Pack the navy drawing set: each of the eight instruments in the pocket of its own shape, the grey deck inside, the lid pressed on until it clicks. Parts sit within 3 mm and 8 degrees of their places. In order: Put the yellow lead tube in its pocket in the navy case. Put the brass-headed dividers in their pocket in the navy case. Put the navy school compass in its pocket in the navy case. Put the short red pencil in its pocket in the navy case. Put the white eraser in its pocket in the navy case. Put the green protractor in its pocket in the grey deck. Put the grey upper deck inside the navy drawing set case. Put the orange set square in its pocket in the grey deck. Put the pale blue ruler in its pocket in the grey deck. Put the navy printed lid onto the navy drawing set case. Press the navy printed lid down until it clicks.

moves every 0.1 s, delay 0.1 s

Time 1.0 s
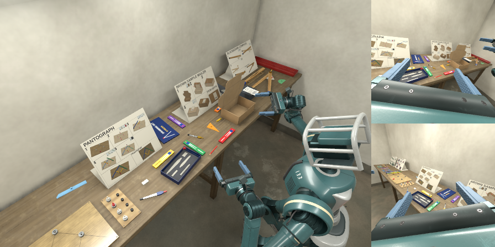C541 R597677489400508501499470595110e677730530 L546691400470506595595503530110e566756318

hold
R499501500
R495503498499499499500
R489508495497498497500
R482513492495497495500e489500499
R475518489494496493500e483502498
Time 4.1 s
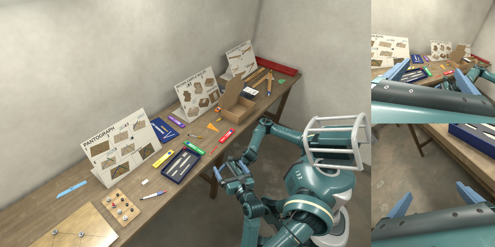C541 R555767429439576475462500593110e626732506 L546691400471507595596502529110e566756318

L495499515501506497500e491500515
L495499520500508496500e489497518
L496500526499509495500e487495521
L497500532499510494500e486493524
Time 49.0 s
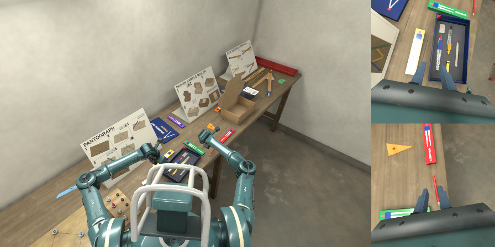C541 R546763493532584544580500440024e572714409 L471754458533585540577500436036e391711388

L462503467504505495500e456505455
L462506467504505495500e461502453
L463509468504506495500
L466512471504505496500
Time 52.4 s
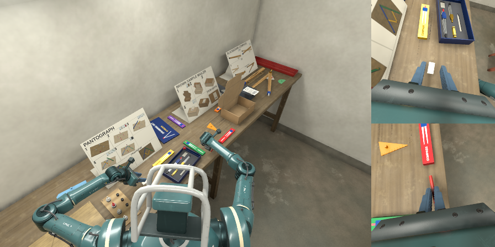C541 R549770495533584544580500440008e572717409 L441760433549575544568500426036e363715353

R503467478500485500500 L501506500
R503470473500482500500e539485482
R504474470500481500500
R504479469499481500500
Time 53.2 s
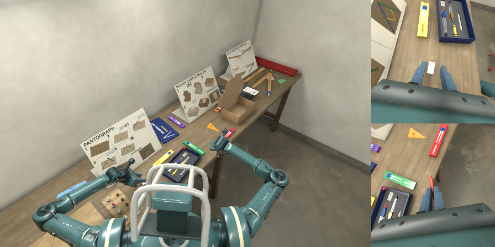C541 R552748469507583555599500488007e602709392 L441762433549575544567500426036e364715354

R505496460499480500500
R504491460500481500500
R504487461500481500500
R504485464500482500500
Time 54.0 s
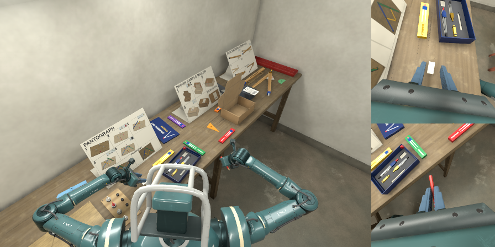C541 R555740440481584551594500535007e620707365 L441762433549575544568500426036e364715354

hold
hold
hold
hold
L502508503
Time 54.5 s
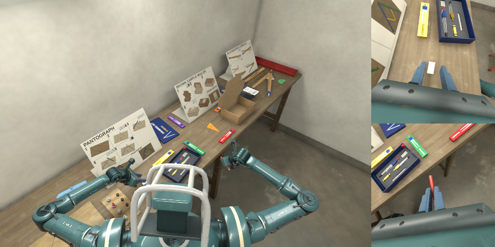C541 R555740440481584551593500536007e621707364 L441762433548575544568500426036e364715354

L505516505500499500500
L506519506
L505518505
L502515502
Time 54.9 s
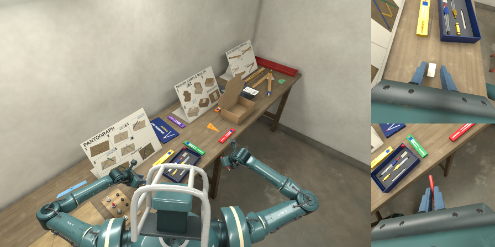C541 R555740440481584551593500536007e621707364 L443768435548575545568500427036e365717356

L501511501
L500506500
hold
hold
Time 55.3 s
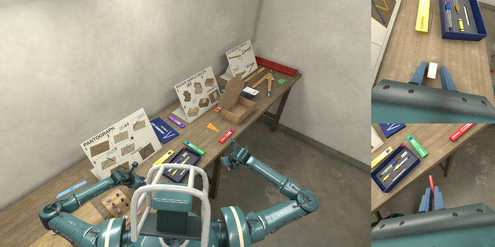C541 R555740440481584551593500536007e621707364 L444772435548575545568500427036e366719357

hold
L500499500500500500479
hold
L500500500
hold
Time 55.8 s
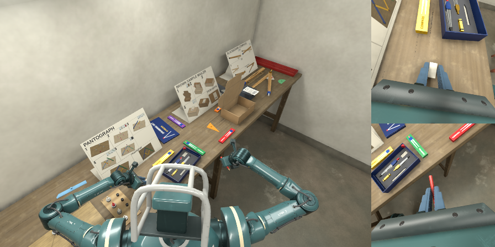C541 R555740440481584551593500536007e621707364 L444772435548575545568500427020e366719357

hold
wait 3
R495502502500495500500 L500491500
R490503503500490500500 L498481499
R485504504500486500500 L490473494
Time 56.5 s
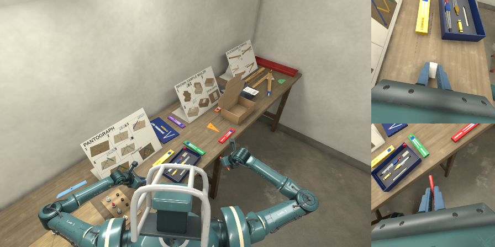C541 R553740441478584550592500540007e621707365 L444769435548575545568500427019e366719357

R481504505500483500500 L481472488
R480504505500482500500e495499513 L476474485
R479504505500482500500e494499514 L476477484
R479503505501481500500e494500514 L480482487
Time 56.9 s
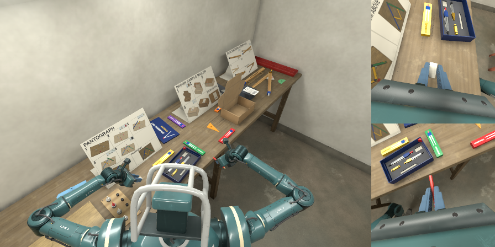C541 R546742443467584543579500561007e619707369 L435758430548575545568500427019e362714349

R479503505500481500500 L486489491
R480503505500482500500 L493495496
R480503505500482500500
R481502505500482500500
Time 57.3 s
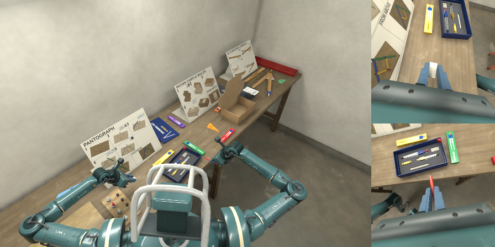C541 R537743445456584532559500581007e615708376 L430754427548575545568500427019e359711341

R482501504500481500500
R482501503500481500500
R481501504501482501500
R481500504500482500500
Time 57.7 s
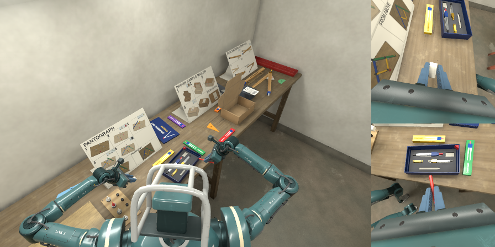C541 R530744447450584520537500593007e609709384 L430754427548575545568500427019e359711342

R482500504500482500500
R482501504500482500500
R482503503500482500500
R483504503500481500500
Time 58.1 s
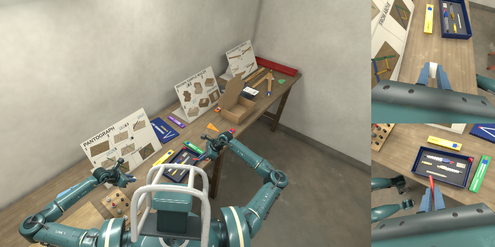C541 R521744449446584504508500600007e602710392 L430754427548575545568500427019e359711342

R484504503500481500500
R484505504501482500500
R484507504501482500500
R485508503500482500500
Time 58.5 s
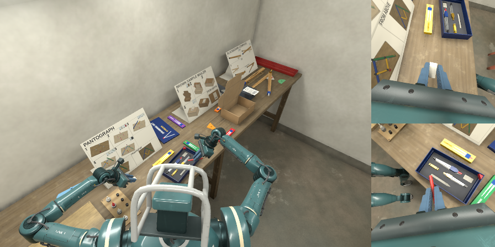C541 R514746451447584489480500598007e592712400 L430754427548575545568500427019e359711342

R486509502500482500500
R487511502500482499500
R487512503500482499500
R487512503501481500500
